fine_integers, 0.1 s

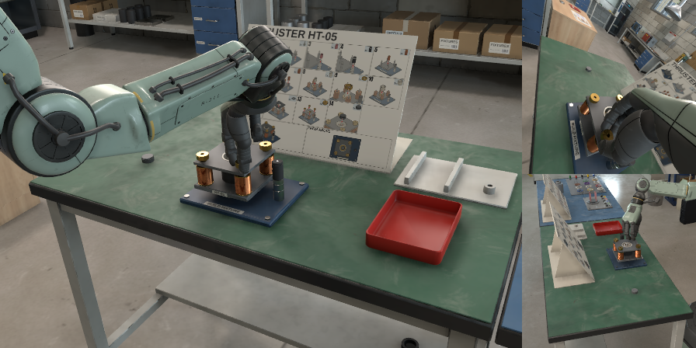R 613 93 111, 0 0 -100, 49 87 -1, 16, tips 19 39 148, 31 74 150, 8 75 150, -13 49 78. Base. Camera 18 -589 565, 60 64 -47, 71 -71 -5
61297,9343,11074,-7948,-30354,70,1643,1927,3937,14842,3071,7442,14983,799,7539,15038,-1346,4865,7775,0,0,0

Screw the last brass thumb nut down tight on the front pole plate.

61260,9352,11088,-12501,-28876,-12,62,2098,5491,14312,2990,6616,14725,782,6525,14572,-1346,4864,7436,2,0,-3
